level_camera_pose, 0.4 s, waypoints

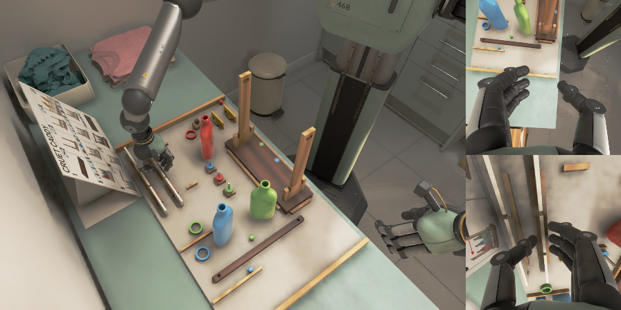R -249 887 622, 7 100 5, 82 -8 57, 16, tips 0 -18 144, 23 16 146, 0 16 146, -23 16 146. L 330 639 298, -30 84 45, 80 -3 59, 46, tips 0 33 144, 23 -31 146, 0 -31 146, -23 -32 146. Base. Camera 949, -1 80 60, 100 1 0
R438722405507600505582492557016t500500500i500500500m500500500r500500500 L583660324470584545580497559046t500500500i500500500m500500500r500500500 B500500500

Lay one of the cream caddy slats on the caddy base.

R438726405507600505582492557006t500504501i500494500m500494500r500494500 L583660324470584545580497559047i500501500
